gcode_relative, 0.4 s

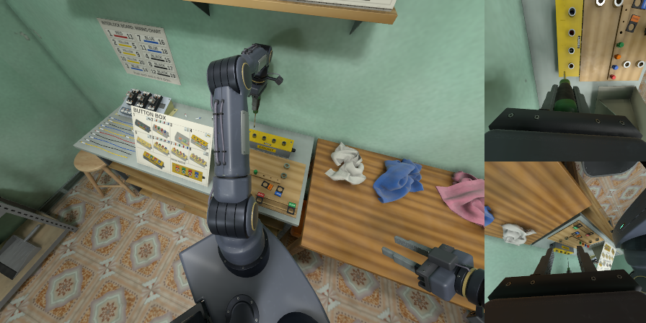R 407 -77 1033, 0 70 -71, -100 0 0, 45. L 414 629 1025, -3 0 -100, -83 -56 2, 29. Base. Head 60 55. Camera 9 64 1557, 29 49 -82, 86 -50 0

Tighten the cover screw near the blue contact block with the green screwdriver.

T2 G91 G1 X26.6 Y-32.0 Z0.3 A0.1 B0.1 C46.5 S0.0
